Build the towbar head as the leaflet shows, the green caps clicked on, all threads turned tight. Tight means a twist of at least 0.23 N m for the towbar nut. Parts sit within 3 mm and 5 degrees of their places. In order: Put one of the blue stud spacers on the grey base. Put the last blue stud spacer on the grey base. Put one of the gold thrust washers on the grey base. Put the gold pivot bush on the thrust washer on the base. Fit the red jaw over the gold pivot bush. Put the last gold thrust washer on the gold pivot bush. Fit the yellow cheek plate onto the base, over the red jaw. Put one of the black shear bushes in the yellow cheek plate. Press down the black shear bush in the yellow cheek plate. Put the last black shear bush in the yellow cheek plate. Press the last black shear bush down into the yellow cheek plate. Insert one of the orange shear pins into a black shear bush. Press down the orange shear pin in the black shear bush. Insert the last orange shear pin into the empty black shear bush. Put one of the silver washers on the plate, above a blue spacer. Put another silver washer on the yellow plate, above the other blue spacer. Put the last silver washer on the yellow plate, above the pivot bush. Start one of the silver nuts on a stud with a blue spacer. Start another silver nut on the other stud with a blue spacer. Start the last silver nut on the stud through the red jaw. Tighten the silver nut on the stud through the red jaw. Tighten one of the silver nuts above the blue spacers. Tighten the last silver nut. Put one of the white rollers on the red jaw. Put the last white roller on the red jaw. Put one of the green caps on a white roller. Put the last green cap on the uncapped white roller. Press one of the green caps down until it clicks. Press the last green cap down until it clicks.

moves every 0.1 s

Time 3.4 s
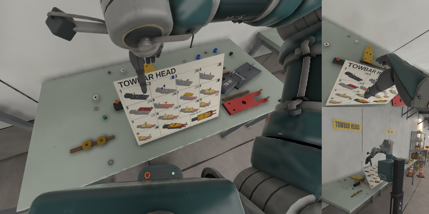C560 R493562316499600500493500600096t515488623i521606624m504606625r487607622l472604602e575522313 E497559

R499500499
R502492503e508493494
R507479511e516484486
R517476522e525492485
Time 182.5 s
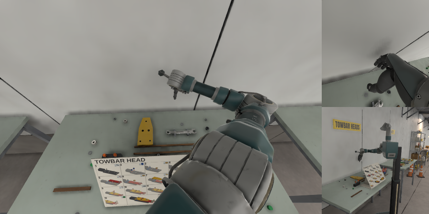C551 R531630386493599507563499577064t515508624i521587625m504588625r488588622l472590609e590583319 E455550

R471494494499509500500e475500523
R465493489499511500500e465527517
R459492484499511500500e458532516
R463492482499509500500e465515516
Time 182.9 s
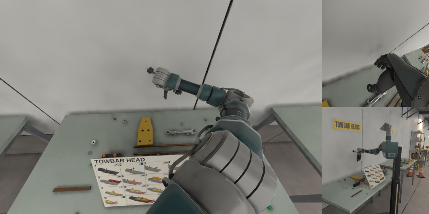C551 R517627382494600506574500567066t515507624i521587625m504588625r488588622l472590609e576589327 E455550

R472493482500507500500e479486519
R479494482500506500500e489467521
R482494483499507500500e487460522
R482496482499507500500e483462520
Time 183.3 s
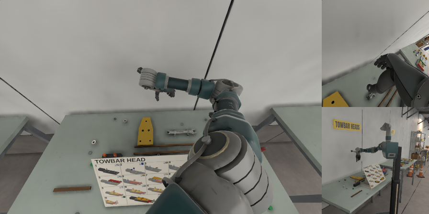C551 R507624376496600507581500559066t515506624i521587625m504588625r488588622l472590609e568580336 E455550

R481497480499508500500e482467517
R481498478499508500500e481472514
R480499477499508500500e477474513
R476506472499510499500e468481513
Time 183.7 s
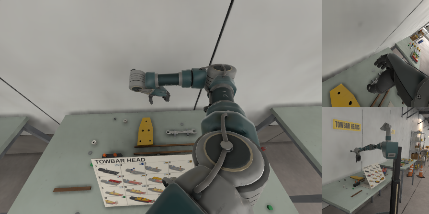C551 R499624367497600506587500549066t515507624i521587625m504588625r488588622l472590609e559568342 E455550

R471516466498512499500e460491512
R472529467498514499500e459500509
R476539472498514500500e461502506
R483546479498515500500e463501504
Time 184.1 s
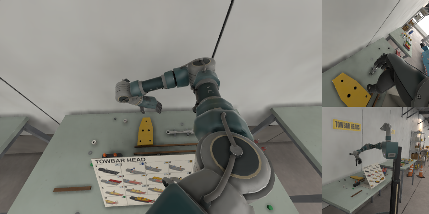C551 R488635355499600504595500531066t515506624i521587625m504588625r488588622l472590609e542566347 E455550

R488549484499515500500e467508501
R492551489499514500500e473518498
R494553491498514500500
R496552493498514500500
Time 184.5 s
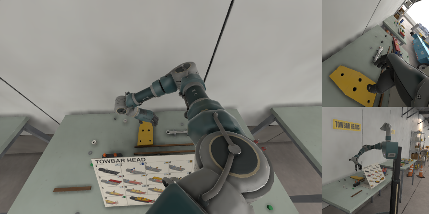C551 R484657350500600502600499510066t515506624i521587625m504588625r488588622l472590609e530572346 E455550

R498550495499514500500
R499543497499511501500
R500533497499508501500
R500518498
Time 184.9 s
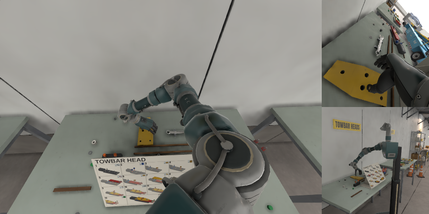C551 R483675349500600500600500493066t515506624i521587625m504588625r488588622l472590609e524583343 E455550

hold
R500500499
hold
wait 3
R501499498
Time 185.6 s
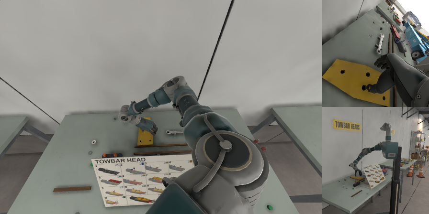C551 R483677349500600500600500492066t515506624i521587625m504588625r488588622l472590609e524584342 E455550

hold
R501499498
hold
hold
R499506502497501501500
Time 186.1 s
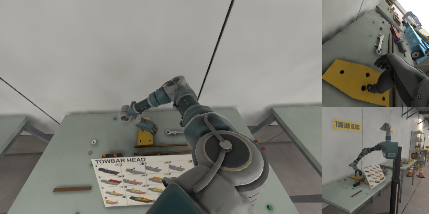C551 R483677349500600500600500492066t515506624i521587625m504588625r488588622l472590609e524584342 E455550

R498512504495501501500
R498513503496501501500
R499510500
R500508498
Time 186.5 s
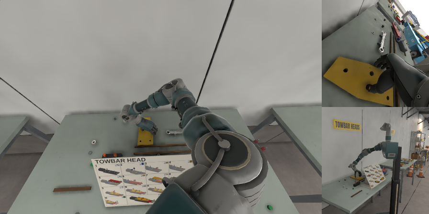C551 R483682350499600494600501491066t515506624i521587625m504588625r488588622l472590609e522587341 E455550

R500506498
R500503498
hold
hold
R500501499i500497500m500497500r500498500l500496500
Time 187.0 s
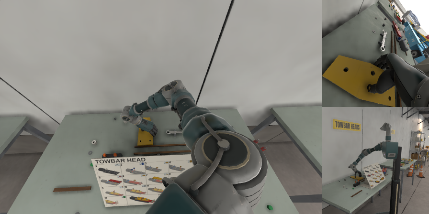C551 R483684350498600495600501491066t515506624i521587625m504588625r488588622l472590609e522588341 E455550

Ri500495500m500495500r500495500l500493500
Ri500495500m500495500l500494500
R500500498i500495500m500495500r500501500l500494500
Rt500501500i500495500m500501500r500501500l500494500
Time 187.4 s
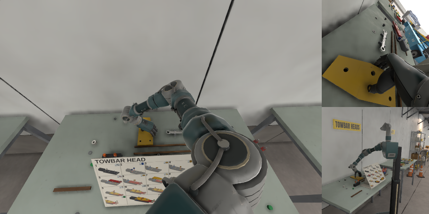C551 R483684350498600495600501491062t515506624i521582625m504583625r488586622l472581609e522588341 E455550

Ri500495500m500501500l500494500
Rt500511500m500497499r500499500l500499500
Rt502532496i500485498m500490498r500496500
Rt504550487i500475495m500485497r500494500
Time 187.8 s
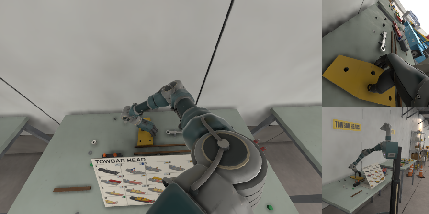C551 R483684350498600495600501491058t515509624i521581625m504584625r488586622l472578609e522588340 E455550

Rt505553483i499471493m500484497r500492499
Rt505553481i499469492m500482496l500499500
Rt505553482m500481496l500498500
R501499498
hold
R500498497500501499500
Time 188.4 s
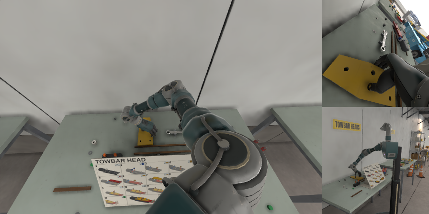C551 R483684350498600495600502492057t515510625i521581625m504583625r487586621l472577609e522588340 E455550

R499495497500500495500
R498492497499500491500
R497489498499500488500
R496489498499500485500
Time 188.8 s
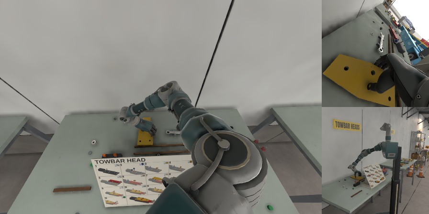C551 R482682349508599494599491492057t516510625i521581625m504583625r487585621l472577609e517589339 E455550

R495488499500500484500
R494488499500499484500
R493489500499499484500t503553481m501482496r501492500
R493489500499500484500
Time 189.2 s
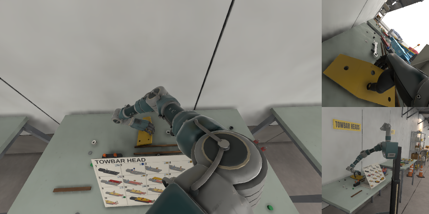C551 R481679349531595493595469494057t517510625i521581625m503583625r487585621l472577609e503592333 E455550

R492485500499500484500e462509476
R492484499500499485500e463507475
R494484499501499491500e476501486
R498485499t501555481m501485497e492494500
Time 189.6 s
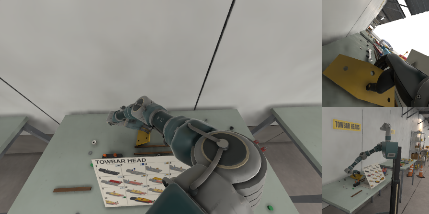C551 R480675349549587492587451495057t517508625i521579625m504581625r488583622l472577609e491595324 E455550

R501484500t503556481i499472493m500485496r500493499e500489508
R501484499500500501500e500489508
R499486499e499492505
R499489498e498495504
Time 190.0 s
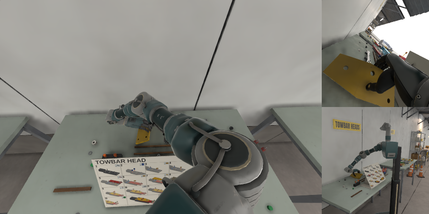C551 R480672349549587492587450495057t518508625i520579625m503581625r487582622l472577609e491592326 E455550

Re499498503
hold
hold
hold
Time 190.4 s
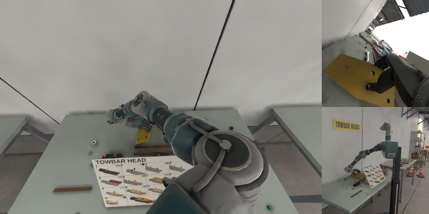C551 R480671349549587492587450495057t518508625i520579625m503580625r487582621l472577609e492591327 E455550

R499489499501501502500
R499484498501503502500t501556481r501493499
R499478498500504501500t502556481
R500474498500505501500
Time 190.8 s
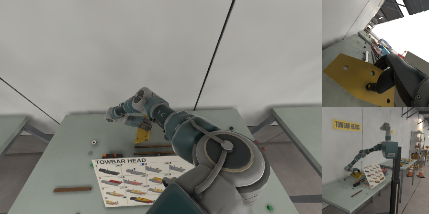C551 R480668349549587491587451492057t518508625i520579625m503580625r487582621l472577609e492587329 E455550

R500468498501506501500
R501464497501508501500
R503459495500509501500
R504454494500510501500
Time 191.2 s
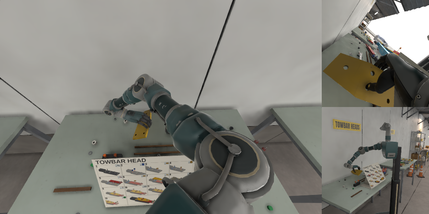C551 R481655348547587486585451483057t519508625i520579625m503580625r488581621l472577609e495574335 E455550

R505448492500511501500
R506445490500512501500e510451511
R509443487500513501500
R511442485500514501500e522452508
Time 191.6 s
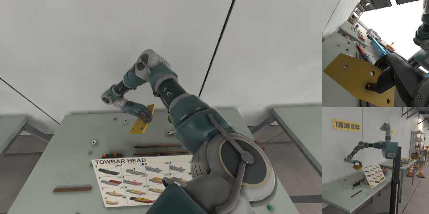C551 R484635344544587478581451468057t519507625i520579625m503580625r488581621l472577609e501554340 E455550

R512441484500514500500e524457505
R513443483500514500500e524459503
R513448483500513501500e527467503
R512453483501511501500e527470501
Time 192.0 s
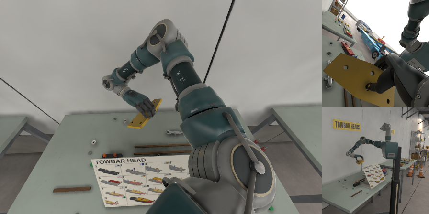C551 R490613338539587469573451453057t519508625i520579625m503580625r488581621l472577609e513536342 E455550

R511460484501510501500e524475499
R510464486500509501500e522479498
R509470488500507500500e519485498
R507474489501506500500e516488498
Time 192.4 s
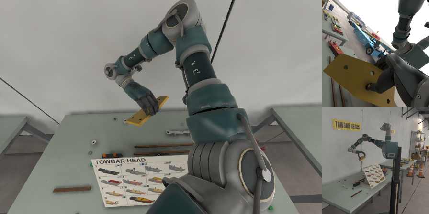C551 R494600332535587465567451444057t519508625i520579625m503580625r488581621l472577609e523527341 E455550

R505480491501505501500e512493499
R503484493501503501500e509495499
R502490496e504498500
hold
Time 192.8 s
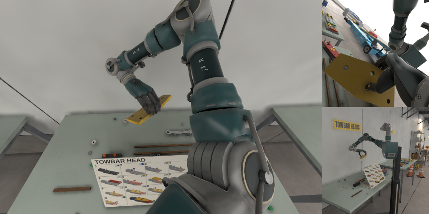C551 R496595329533587463564451441057t519508625i520579625m503580625r488581621l472577609e527524341 E455550

hold
hold
hold
R500494498 B497496494
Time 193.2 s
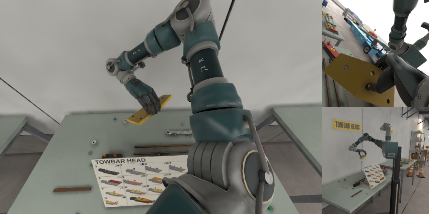C551 R496596329533587463564451441057t519508625i520579625m503580625r488581621l472577609e527525341 E455550

B493488482
B487478468
B482470456
B477463447
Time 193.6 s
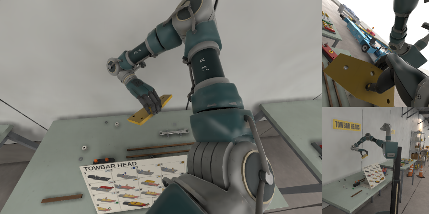C551 R498596330533587463564451441057t519507625i520578625m503580625r488581621l472577609e530524341 E455550

B474459439
B472456435
B471455432
B471455433
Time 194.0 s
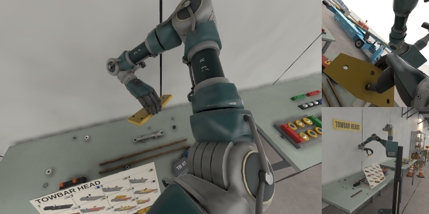C551 R497596329533587463564451441057t519507625i520579625m503580625r488581621l472577609e528524340 E455550

B472458436
B475462442
B479467450
B484473461
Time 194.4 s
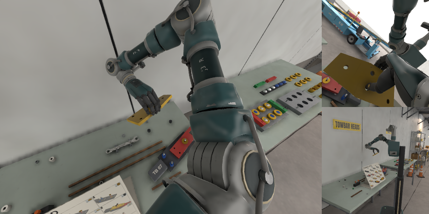C551 R496596329533587463564451441057t520508625i520579625m503580625r488581621l472577609e526524340 E455550

R496495498 B489481473
B494490485
hold
hold
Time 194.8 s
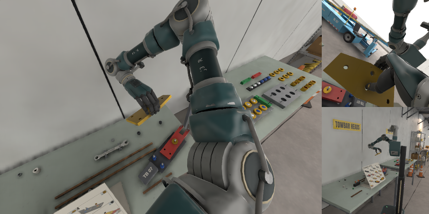C551 R495596329533587463564451441057t520508625i520579625m503580625r488581621l472577609e525524340 E455550

hold
hold
hold
hold
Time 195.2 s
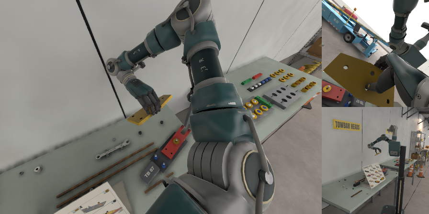C551 R497596329533587463564451441057t520507625i520579625m503580625r488581621l472577609e528524341 E455550

hold
hold
hold
hold
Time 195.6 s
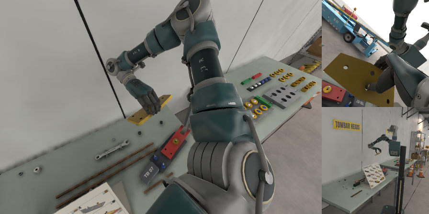C551 R496596329533587463564451441057t520507625i520579625m503580625r488581621l472577609e527524341 E455550

E502501
E518507
E547519
E582533
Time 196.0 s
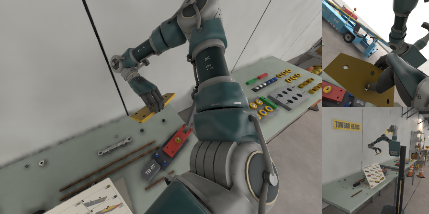C552 R502595330531587461560451437057t520507625i520579625m503580625r488581621l472577609e534524340 E458551

E611545
E627551
E626551
E608543
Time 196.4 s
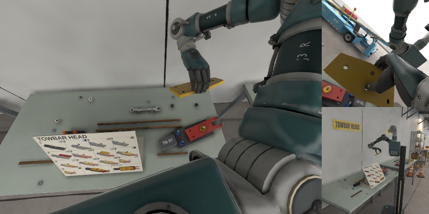C564 R548592323509587451524451416057t520507625i520579625m503580625r488581621l472577609e581521317 E486563

E575530
hold
hold
hold
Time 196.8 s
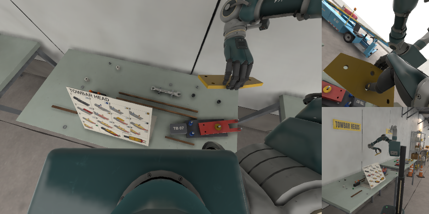C569 R569591311496587451502451413057t520507625i520579625m503580625r488581621l472577609e599520297 E501569

hold
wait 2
R498495499
R496498496
R494501493e505509500
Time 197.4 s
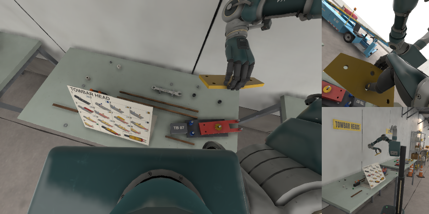C570 R569591310496587451501451413057t520507625i520579625m503580625r488581621l472577609e599520296 E501569

R491505490e509515499
R489508488e510518499
R486511484502501500500e511521498
R485514481e512523497
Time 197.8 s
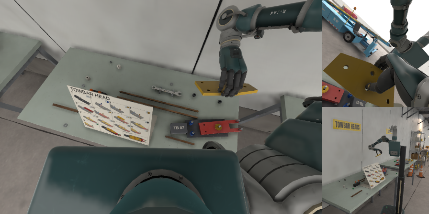C570 R565597305496587451501451413057t520507625i520579625m503580625r488581621l472577609e604527295 E501569

R485519477502501501500
R485523474e508521498
R487527470e510526496
R492531468502501500500e513530492
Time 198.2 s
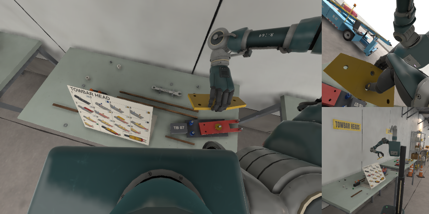C570 R559609295495587451501451413057t520507625i520579625m503580625r488581621l472577609e608537294 E501569

R503533466e518528484
R513534466502502501500e521528477
R520535470e519529476
R521537475
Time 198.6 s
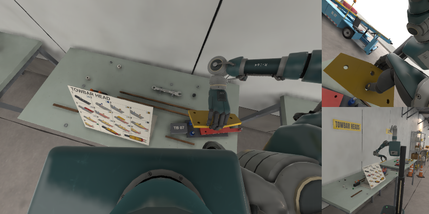C570 R564626282493588453500452412057t520507625i520579625m503580625r488581621l472577609e615550287 E501569

R517537482502501500500e510525483
R511535488
R506532493
R503528495e498521498
